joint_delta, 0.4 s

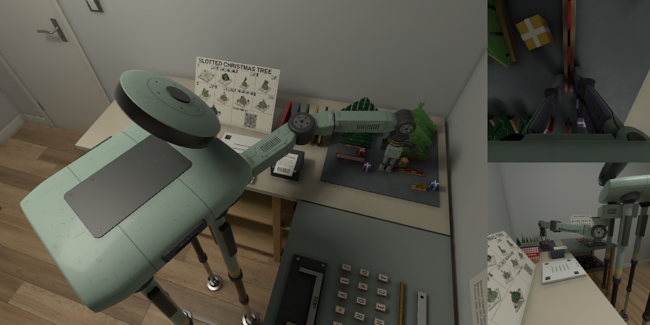R joints 3 97 96 49 81 91 13, 829 -318 25, -1 0 -100, -91 -42 1, 15. Torso joints 606. Base. Camera -105 -533 1097, 41 49 -77, 70 -71 -9

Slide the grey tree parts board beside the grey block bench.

R474510494610495493417493 B500500500
